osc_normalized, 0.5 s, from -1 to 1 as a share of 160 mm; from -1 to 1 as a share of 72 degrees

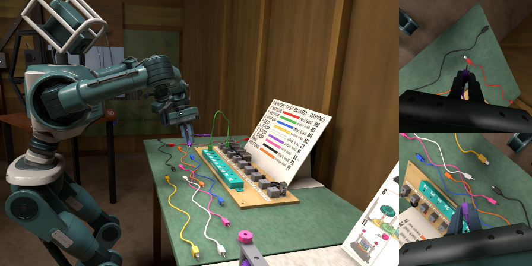R 481 -106 134, 16 -31 -94, -75 58 -33, 13. L 435 198 141, 17 30 -94, 76 57 32, 13. Base. Camera 209 -1224 467, 26 93 -25, 97 -26 3

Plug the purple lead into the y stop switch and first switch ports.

[0.602, -0.259, 0.035, 0.296, -0.315, -0.302, 1.00, 0.374, -0.697, 0.123, -0.306, -0.297, 0.306, 0.99, 0.000, 0.000, 0.000]
